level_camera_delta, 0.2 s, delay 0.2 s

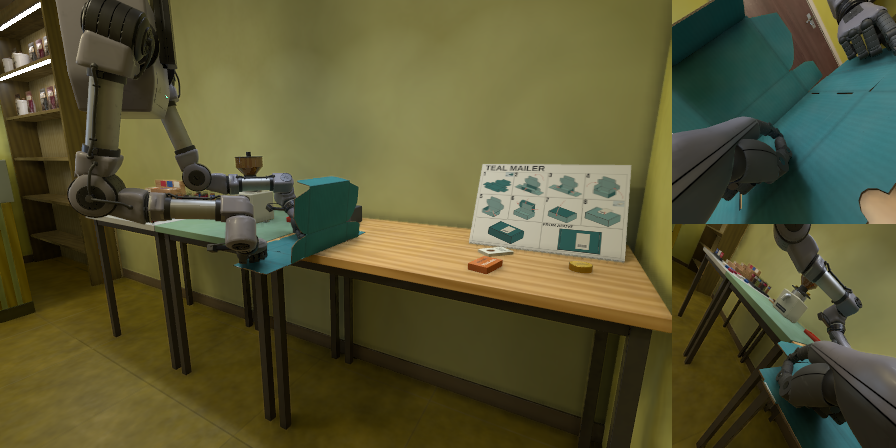R -265 351 991, -2 94 33, -7 -33 94, 0, tips 33 78 95, 26 110 121, 5 40 64, -11 38 59, -27 36 54. L -125 337 1238, 15 97 -17, -63 23 74, 0, tips 33 -78 95, 27 -114 120, 5 -41 64, -11 -37 59, -27 -36 54. Base. Camera 1110, 0 21 98, 100 2 0

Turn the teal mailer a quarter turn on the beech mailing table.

R506500487499500500500t500500500i500499500m500500500r500500500l500500501 L493504500501498501500t500500500i499514504m500500500r500500500l500500501 B500500500
